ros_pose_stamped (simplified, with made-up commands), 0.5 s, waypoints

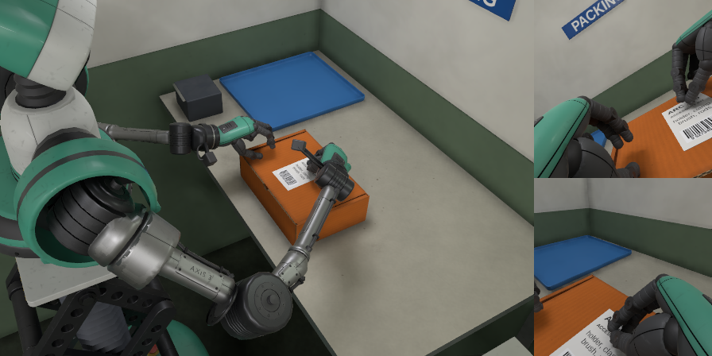R 546 -9 103, -11 63 -77, 89 41 21, 0, tips 16 41 124, 24 50 125, 6 50 125, -10 42 60, -22 40 55. L 472 101 105, 60 -11 -79, -80 -4 -60, 24, tips 16 -28 123, 24 -67 125, 6 -67 125, -10 -40 66, -22 -39 60. Base. Camera -5 -807 957, 35 65 -68, 88 -48 -1
right_pose: {position: {x: 0.5465, y: -0.0093, z: 0.1030}, orientation: {x: -0.478, y: -0.810, z: -0.260, w: 0.219}}
right_gripper: {position: 0.0000}
right_thumb: {thumb_x: 0.0159, thumb_y: 0.0411, thumb_z: 0.1239}
right_index: {index_x: 0.0242, index_y: 0.0499, index_z: 0.1253}
right_middle: {middle_x: 0.0059, middle_y: 0.0499, middle_z: 0.1245}
right_ring: {ring_x: -0.0103, ring_y: 0.0417, ring_z: 0.0601}
right_little: {little_x: -0.0217, little_y: 0.0404, little_z: 0.0548}
left_pose: {position: {x: 0.4721, y: 0.1006, z: 0.1054}, orientation: {x: -0.672, y: 0.667, z: -0.266, w: 0.181}}
left_gripper: {position: 0.0238}
left_thumb: {thumb_x: 0.0159, thumb_y: -0.0283, thumb_z: 0.1234}
left_index: {index_x: 0.0236, index_y: -0.0672, index_z: 0.1252}
left_middle: {middle_x: 0.0063, middle_y: -0.0672, middle_z: 0.1252}
left_ring: {ring_x: -0.0099, ring_y: -0.0403, ring_z: 0.0661}
left_little: {little_x: -0.0215, little_y: -0.0390, little_z: 0.0598}
base: {forward: 0.0000, left: 0.0000, turn_left: 0.000}

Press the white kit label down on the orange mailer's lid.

right_pose: {position: {x: 0.4845, y: -0.0216, z: 0.0934}, orientation: {x: -0.480, y: -0.810, z: -0.255, w: 0.220}}
right_thumb: {thumb_x: 0.0151, thumb_y: 0.0440, thumb_z: 0.1226}
right_index: {index_x: 0.0233, index_y: 0.0475, index_z: 0.1247}
right_middle: {middle_x: 0.0056, middle_y: 0.0486, middle_z: 0.1241}
right_ring: {ring_x: -0.0105, ring_y: 0.0414, ring_z: 0.0598}
right_little: {little_x: -0.0208, little_y: 0.0397, little_z: 0.0543}
left_pose: {position: {x: 0.4721, y: 0.1004, z: 0.1000}, orientation: {x: -0.672, y: 0.668, z: -0.262, w: 0.181}}
left_gripper: {position: 0.0410}
left_thumb: {thumb_x: 0.0117, thumb_y: -0.0112, thumb_z: 0.1254}
left_index: {index_x: 0.0236, index_y: -0.0668, index_z: 0.1252}
left_middle: {middle_x: 0.0063, middle_y: -0.0675, middle_z: 0.1253}
left_ring: {ring_x: -0.0100, ring_y: -0.0404, ring_z: 0.0659}
left_little: {little_x: -0.0209, little_y: -0.0391, little_z: 0.0591}
base: {forward: -0.0001, left: -0.0002, turn_left: 0.000}
